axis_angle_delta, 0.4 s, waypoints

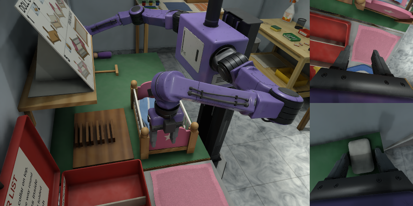R 674 -554 21, 54 -7 -84, -13 -99 0, 68. L 435 433 232, 0 0 -100, -100 6 0, 55. Base. Camera 656 888 793, -29 -72 -63, -94 34 5

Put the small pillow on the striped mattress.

right position: 0.0 0.0 0.0; gripper: 6.3
left position: 0.0 0.0 0.0
base: 0.0 0.0 0.0
